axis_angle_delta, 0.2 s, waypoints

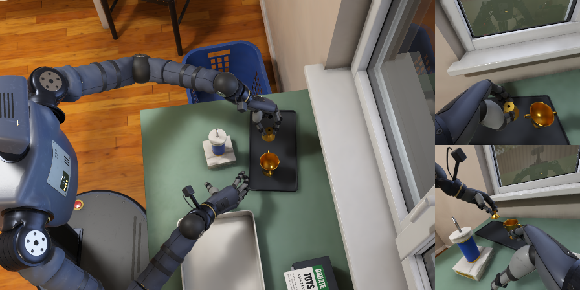R 564 44 83, -1 77 -63, 97 16 18, 96, tips 15 -12 123, 21 106 124, 4 106 125, -13 107 122, -28 104 102. L 707 187 129, 12 -45 -88, -97 -26 0, 14, tips 15 -33 124, 23 -63 126, 6 -62 125, -10 -43 56, -22 -42 51. Base. Camera 590 -575 1607, -3 44 -90, 100 -3 -4

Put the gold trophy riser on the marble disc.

right position: 0.0 0.0 0.0
left position: -0.9 0.0 1.2; rotation: -0.22 0.10 0.97 2.4; gripper: 0.0; thumb: 0.3 -1.9 -0.7; index: -0.2 1.1 -0.4; middle: 0.0 0.9 -0.3; ring: 0.0 0.0 0.0; little: 0.1 0.1 0.1
